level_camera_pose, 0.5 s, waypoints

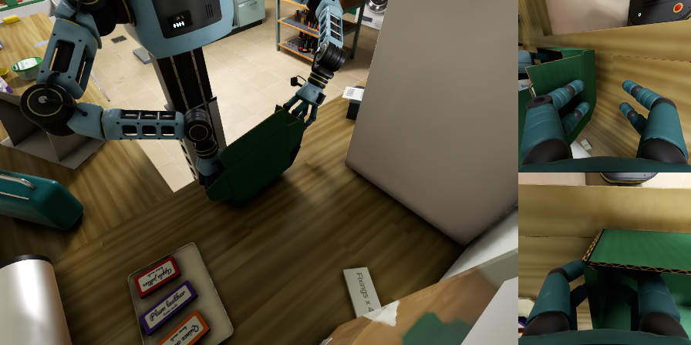R -159 633 492, 10 99 -11, 77 -1 64, 3, tips 19 -11 128, 19 8 127, -19 6 127, -19 -13 129. L 78 552 670, -48 79 -37, 62 61 49, 51, tips 19 31 131, 19 -35 130, -19 -31 131, -19 31 131. Base. Camera 656, -5 76 65, 100 6 0
R460658373510599489577499564003t500500500i500500500m500500500r500500500 L519638417452579463562561549051t500500500i500500500m500500500r500500500 B500500500

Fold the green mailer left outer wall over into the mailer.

R460658373509599489577500564000t500522487i500469476m500468475r500537473 L504636407467591474572542556056t500502500i500498501m500496500r500504500
